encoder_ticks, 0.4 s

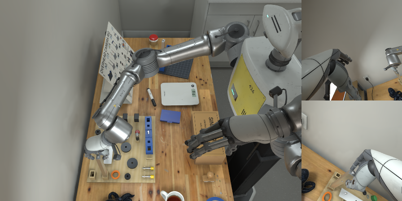R joints 76 17 -60 68 -142 84 -109, 722 73 229, 0 0 -100, 99 -17 0, 19, tips 15 26 134, 17 75 135, 7 47 80, -11 44 71. L joints 68 108 -1 132 -86 86 -123, 384 290 658, 49 3 -87, -87 -1 -49, 104, tips 9 10 133, 25 -112 135, 6 -113 135, -11 -113 131. Torso joints 919. Base. Camera 571 541 1229, -9 -58 -81, -99 16 0
2917,2244,1369,2819,432,3001,810,19,15,26,134,17,75,135,7,47,80,-11,44,71,2821,3275,2036,3555,1070,3029,654,104,9,10,133,25,-112,135,6,-113,135,-11,-113,131,919,0,0,2048

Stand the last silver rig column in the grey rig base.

2910,2240,1362,2813,426,2990,814,12,16,31,134,17,69,135,7,47,80,-11,44,71,2825,3274,2032,3555,1070,3030,654,104,9,10,133,25,-112,135,6,-113,135,-11,-113,131,919,0,0,2048
